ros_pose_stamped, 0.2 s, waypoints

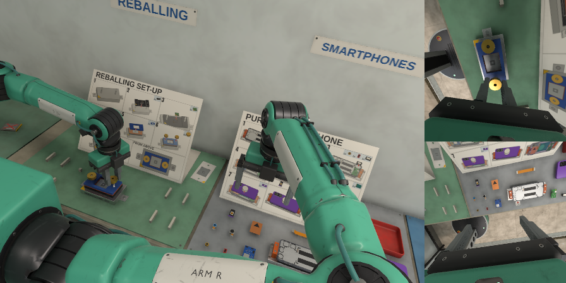R 417 -489 256, 0 0 -100, 0 -100 0, 110. L 450 -42 77, 0 0 -100, 93 -36 0, 26. Base. Camera -125 -486 793, 76 19 -61, 32 -94 11
right_pose: {position: {x: 0.4166, y: -0.4886, z: 0.2563}, orientation: {x: -1.000, y: 0.000, z: 0.001, w: 0.001}}
right_gripper: {position: 0.1100}
left_pose: {position: {x: 0.4499, y: -0.0424, z: 0.0769}, orientation: {x: -0.825, y: -0.566, z: -0.002, w: 0.001}}
left_gripper: {position: 0.0264}
base: {forward: 0.0000, left: 0.0000, turn_left: 0.000}

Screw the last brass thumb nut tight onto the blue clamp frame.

right_pose: {position: {x: 0.4166, y: -0.4889, z: 0.2562}, orientation: {x: -1.000, y: 0.000, z: 0.000, w: 0.000}}
left_pose: {position: {x: 0.4507, y: -0.0424, z: 0.0741}, orientation: {x: -0.825, y: -0.565, z: -0.002, w: 0.001}}
left_gripper: {position: 0.0157}
base: {forward: -0.0001, left: 0.0001, turn_left: 0.000}
